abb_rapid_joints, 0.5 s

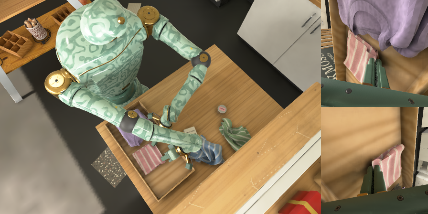R joints 101 -14 -127 25 -129 134 -3, 604 -127 29, -24 -61 -76, -9 -76 64, 2. L joints 94 15 -99 94 -114 45 -114, 515 -111 28, 10 -64 -76, 10 76 -64, 3. Torso joints 179. Base. Camera 657 -196 1011, -25 24 -94, 70 71 -1
T_ROB_R: MoveAbsJ [101.0,-14.3,-127.4,25.2,-129.4,133.7,-2.7], vmax, fine, tool0;
T_ROB_R: g_MoveTo 2.1;
T_ROB_L: MoveAbsJ [94.4,15.4,-98.7,94.4,-114.2,44.8,-114.1], vmax, fine, tool0;
T_ROB_L: g_MoveTo 2.7;
Set_torso [178.7];
Set_base [0.0,0.0,0.0];

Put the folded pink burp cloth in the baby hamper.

T_ROB_R: MoveAbsJ [100.7,-14.9,-127.8,23.8,-129.4,134.3,-3.7], vmax, fine, tool0;
T_ROB_R: g_MoveTo 16.5;
T_ROB_L: MoveAbsJ [94.6,15.5,-98.7,94.8,-114.4,45.0,-113.8], vmax, fine, tool0;
T_ROB_L: g_MoveTo 15.5;
Set_base [0.0,-0.2,0.0];
